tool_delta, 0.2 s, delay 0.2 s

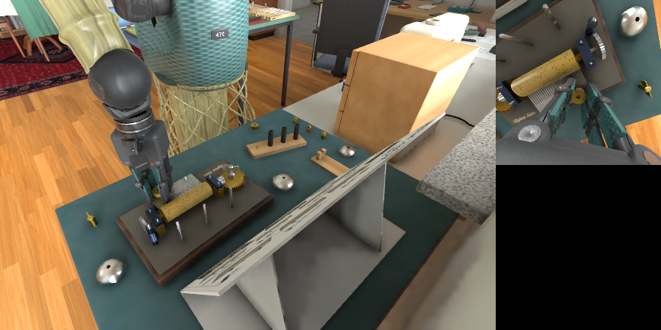R -189 394 387, 1 100 -1, -100 1 2, 22. Base. Camera 470, 0 65 76, 100 1 0

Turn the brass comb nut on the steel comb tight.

R499500499499499603491 B500500500
